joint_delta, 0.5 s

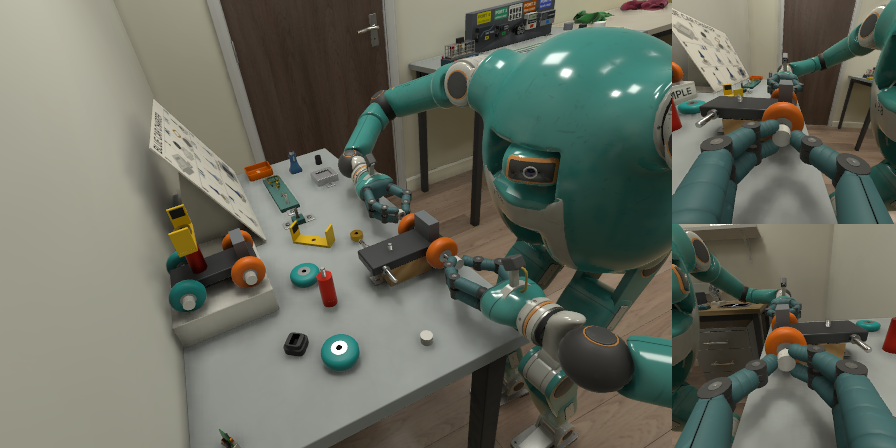R joints 30 76 -27 124 154 -41 -5, 355 -107 59, 0 99 -12, 100 0 0, 10, tips 0 -14 145, 12 13 145, -12 13 146. L joints 26 66 -19 123 140 -46 7, 357 99 57, 0 -99 -11, -100 0 0, 9, tips 0 13 145, 12 -13 146, -12 -12 146. Torso joints 412. Base. Camera 679 493 489, -24 -80 -54, -91 38 -16

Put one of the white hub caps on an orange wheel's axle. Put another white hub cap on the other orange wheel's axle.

R497478503506463512532490t500507498i500495498m500494498 L509488486495492500497491t500490496i500509497m500506498
